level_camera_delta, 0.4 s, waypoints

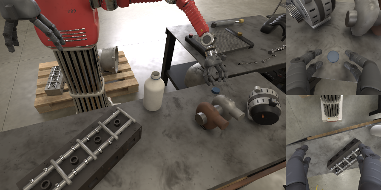R -335 299 492, 0 100 0, 99 0 11, 126, tips 18 -74 147, 18 74 147, -18 74 147, -18 -74 147. L 437 620 693, 28 75 -60, -91 0 -42, 59, tips 18 38 147, 18 -38 147, -18 -38 147, -18 38 147. Camera 1595, 3 73 68, 100 -3 0

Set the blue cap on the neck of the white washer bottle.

R500500500 L514534473500500500501t500500500i500500500m500500500r500500500
